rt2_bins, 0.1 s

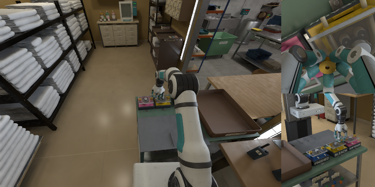R 718 17 945, 0 0 -100, -97 -24 0, 24, tips 0 -20 147, 17 -6 146, 14 14 147, -12 17 146, -19 -7 146. Base. Camera 26 185 1673, 72 -2 -70, -2 -100 0

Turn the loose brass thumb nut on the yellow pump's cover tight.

0 128 128 128 128 128 128 208 128 126 129 131 127 129 129 130 129 127 130 128 126 127 129 128 128 128
